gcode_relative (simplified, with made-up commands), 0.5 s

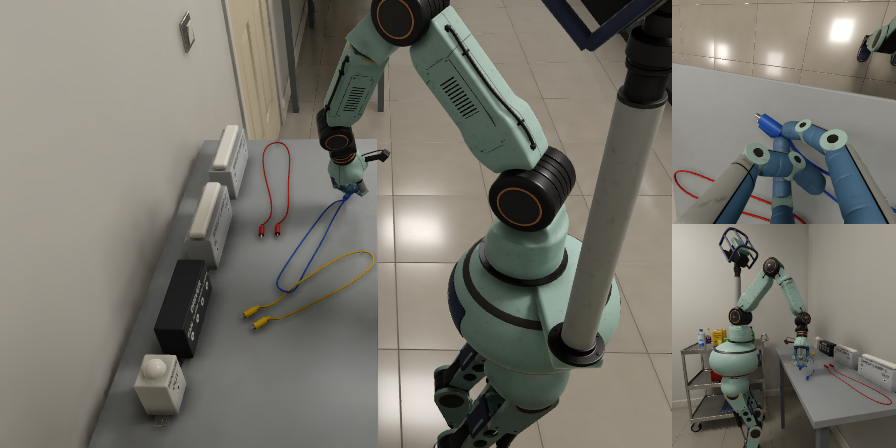R 319 -318 64, -15 -34 -93, 36 86 -37, 15, tips 0 28 103, 9 1 145, -9 2 145. Base. Camera 272 828 982, 6 -74 -67, -100 -5 -4

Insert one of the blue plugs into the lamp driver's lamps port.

G91 G1 X57.9 Y98.0 Z22.7 A1.3 B6.1 C33.6 S0.0
